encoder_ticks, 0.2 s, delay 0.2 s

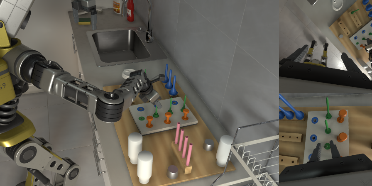R joints 61 87 -73 112 -120 58 52, 449 -453 102, 49 -16 -86, -31 -95 0, 29. L joints 134 0 -102 66 -46 98 -115, 401 -50 396, 0 0 -100, 0 -100 0, 110. Torso joints 383. Base. Camera -454 -1072 949, 63 51 -58, 64 -77 2
2743,3041,1212,3317,678,2703,2640,29,3568,2045,890,2802,1529,3163,741,110,383,0,0,2048

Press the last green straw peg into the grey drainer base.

2799,3063,1289,3379,752,2823,2614,29,3567,2044,889,2800,1528,3163,740,110,383,0,0,2048
